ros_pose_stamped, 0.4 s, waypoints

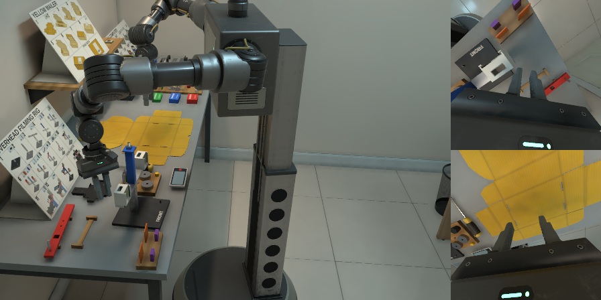R 340 -420 188, 0 0 -100, -36 -93 -1, 53. L 489 248 178, -11 20 -97, 89 46 -1, 17. Base. Camera 338 1418 1002, -16 -85 -50, -99 16 4
right_pose: {position: {x: 0.3400, y: -0.4201, z: 0.1876}, orientation: {x: -0.983, y: 0.182, z: -0.001, w: 0.002}}
right_gripper: {position: 0.0526}
left_pose: {position: {x: 0.4886, y: 0.2479, z: 0.1785}, orientation: {x: -0.515, y: -0.849, z: -0.058, w: 0.103}}
left_gripper: {position: 0.0173}
base: {forward: 0.0000, left: 0.0000, turn_left: 0.000}

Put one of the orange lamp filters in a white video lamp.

right_pose: {position: {x: 0.3395, y: -0.4204, z: 0.1877}, orientation: {x: -0.983, y: 0.182, z: -0.001, w: 0.002}}
left_pose: {position: {x: 0.4124, y: 0.3482, z: 0.1194}, orientation: {x: -0.709, y: -0.705, z: -0.021, w: 0.023}}
